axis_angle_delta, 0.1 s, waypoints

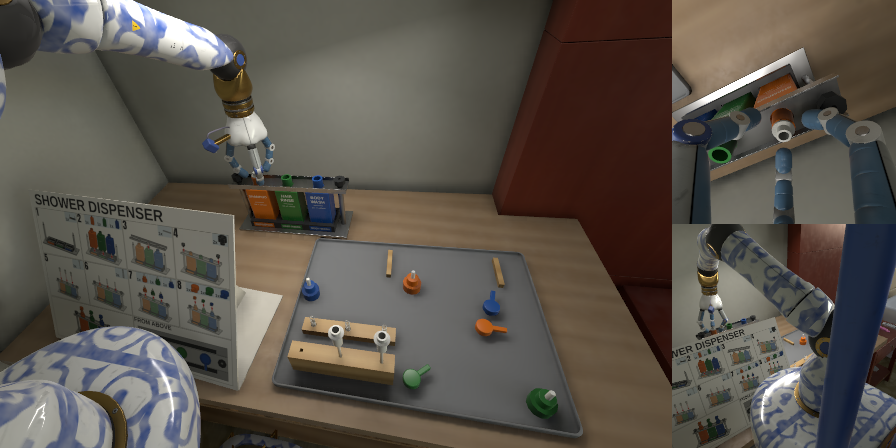R 640 21 152, 1 6 -100, 82 58 4, 45, tips 0 -34 146, 25 14 146, -25 14 146. Base. Camera 77 -324 538, 71 21 -68, 20 -98 -9

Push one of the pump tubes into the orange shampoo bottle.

position: -0.1 -0.1 1.2; rotation: -0.29 0.96 -0.01 1.0; gripper: 6.0; thumb: 0.0 -0.1 0.0; index: 0.4 0.3 0.0; middle: -1.2 0.7 0.0
base: 0.0 0.0 0.0
